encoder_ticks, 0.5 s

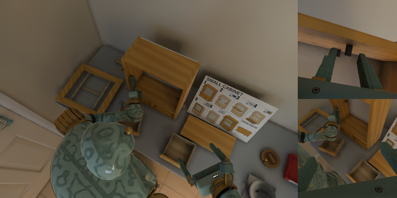R joints 83 78 -12 131 -76 98 -26, 277 -223 551, 37 73 -58, 91 -42 5, 110. L joints 12 19 -39 119 -43 -109 20, 457 281 247, 69 71 14, -17 -4 99, 36. Torso joints 358. Base. Camera 110 -163 1181, 31 28 -91, 67 -74 -1
2987,2937,1912,3534,1178,3168,1752,110,2190,2268,1607,3402,1556,811,2272,36,358,0,0,2048

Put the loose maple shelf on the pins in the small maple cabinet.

2986,2938,1913,3534,1179,3168,1751,110,2177,2302,1540,3480,1556,860,2236,36,358,0,0,2048
